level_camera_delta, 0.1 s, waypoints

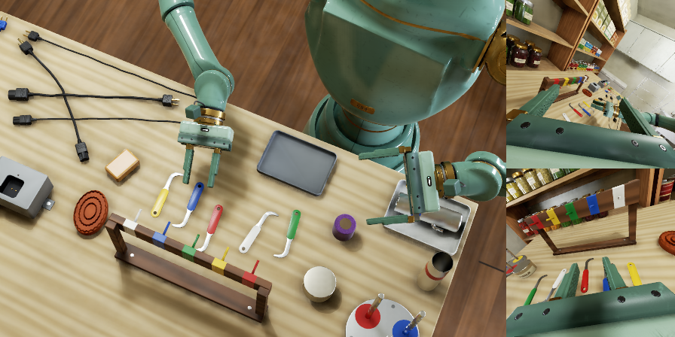R -92 1525 648, -15 31 -94, -98 8 19, 43. L 237 1316 544, -99 7 -10, -11 -30 95, 110. Camera 1624, 2 91 41, 100 -2 0

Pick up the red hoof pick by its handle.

R530550470535508498493 L501500500500500500500
